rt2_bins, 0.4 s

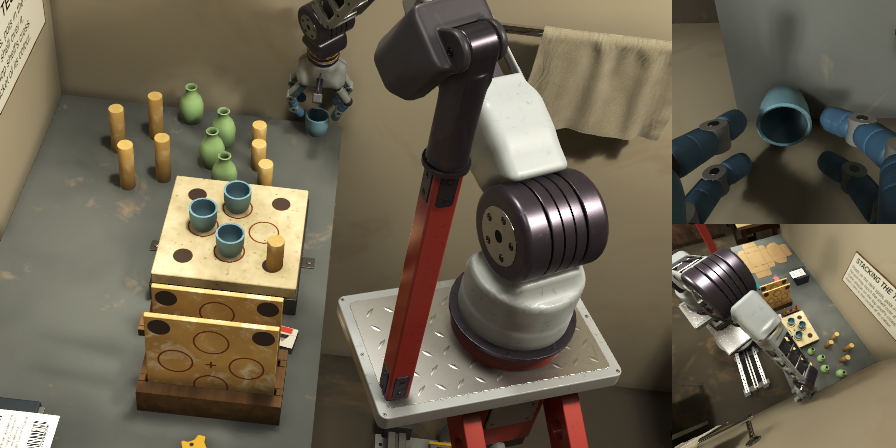R 932 69 832, 24 -9 -97, 33 94 -1, 51, tips 18 -34 147, 18 34 147, -18 34 147, -18 -33 147. Base. Camera -536 567 2054, 66 -26 -70, -27 -96 9

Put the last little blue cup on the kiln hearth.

0 129 127 125 128 127 128 151 128 128 128 128 128 128 128 128 128 128 128 128 128 128 128
